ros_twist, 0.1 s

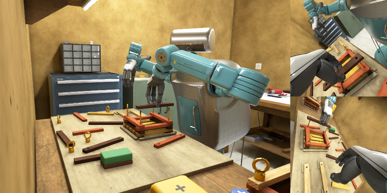R 447 -159 198, 0 0 -100, 69 73 0, 35, tips 15 22 124, 21 72 125, 4 72 125. L 436 169 155, 0 0 -100, -11 99 0, 17, tips 15 -31 124, 21 -63 125, 4 -64 125. Base. Camera 788 960 338, -35 -92 -18, -93 36 1

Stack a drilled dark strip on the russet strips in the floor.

right_twist: {linear: {x: 0.000, y: 0.000, z: 0.000}, angular: {x: 0.00, y: 0.00, z: 0.00}}
right_gripper: {position: 0.035}
right_thumb: {thumb_x: 0.000, thumb_y: 0.000, thumb_z: 0.000}
right_index: {index_x: 0.000, index_y: 0.000, index_z: 0.000}
right_middle: {middle_x: 0.000, middle_y: 0.000, middle_z: 0.000}
left_twist: {linear: {x: 0.002, y: 0.005, z: -0.022}, angular: {x: -0.08, y: 0.02, z: 0.00}}
left_gripper: {position: 0.003}
left_thumb: {thumb_x: 0.000, thumb_y: 0.000, thumb_z: 0.000}
left_index: {index_x: 0.000, index_y: 0.000, index_z: 0.000}
left_middle: {middle_x: 0.000, middle_y: 0.000, middle_z: 0.000}
cmd_vel: {linear: {x: 0.000, y: 0.000}, angular: {z: 0.00}}
